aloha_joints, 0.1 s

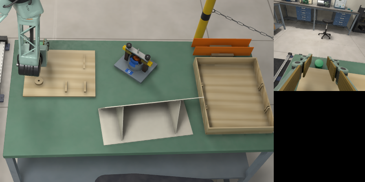R joints -5 52 134 126 59 -6, 696 293 84, 39 73 -56, 88 -47 0, 55. Torso joints 155. Base. Camera 249 -1007 1740, 37 42 -83, 84 -53 10
[-0.087, 0.910, 2.336, 2.207, 1.035, -0.103, 0.31, 0.155, 0.000, 0.000, 0.000]

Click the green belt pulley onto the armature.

[-0.107, 0.955, 2.310, 2.235, 1.049, -0.118, 0.31, 0.155, 0.000, 0.000, 0.000]
